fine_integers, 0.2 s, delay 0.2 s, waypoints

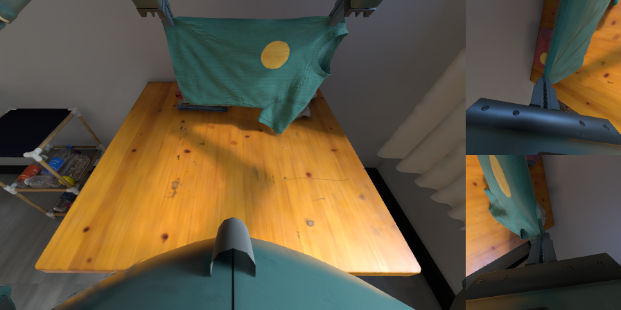R 629 -230 1090, 65 0 -76, 76 -2 65, 4. L 631 147 1089, 64 0 -77, -77 0 -64, 4. Base. Head 0 48. Camera 108 0 1206, 67 0 -74, 0 -100 0
62915,-22959,109042,18296,18013,6720,366,63071,14721,108922,-18144,18225,-6633,359,0,0,0,4,8370

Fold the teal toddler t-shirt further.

62896,-22993,109043,18287,17999,6731,375,63065,14723,108941,-18134,18215,-6644,286,3,-7,0,4,8363
